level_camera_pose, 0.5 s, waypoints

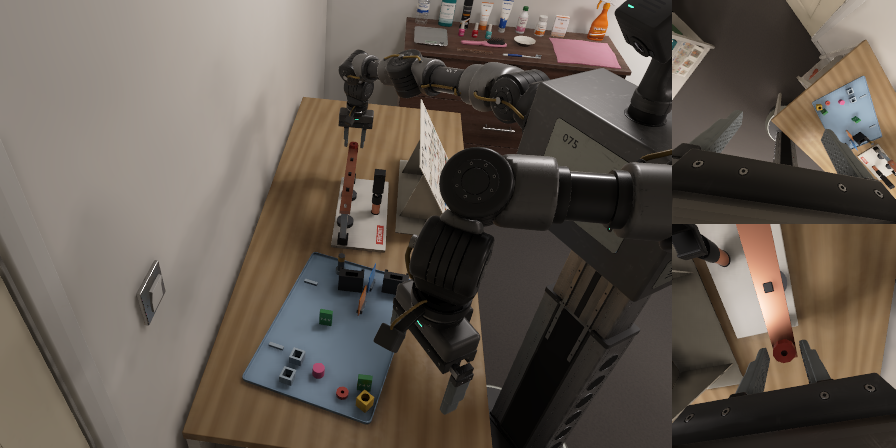R 108 999 1562, 0 100 0, -100 0 9, 43. L 144 614 419, 0 100 0, -46 0 89, 110. Base. Camera 1952, 3 66 75, 100 -5 0
R527750640500600500400500509043 L536653355500600500454500589110 B500500500

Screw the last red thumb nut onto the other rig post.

hold
